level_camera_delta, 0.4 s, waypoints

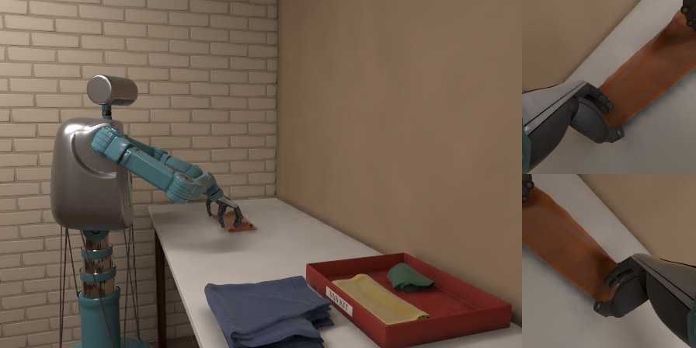R -137 490 1879, 0 100 0, 94 0 34, 41, tips 15 19 125, 21 75 125, 4 75 125. L -216 491 2093, -1 100 0, -94 -1 -34, 41, tips 15 -19 125, 21 -75 125, 4 -74 126. Base. Camera 520, 0 14 99, 100 -1 0

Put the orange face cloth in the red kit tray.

R500508500500500500499t500500500i500500500m500500500 L501507502500500500499t500500500i500499500m500500500 B500500500
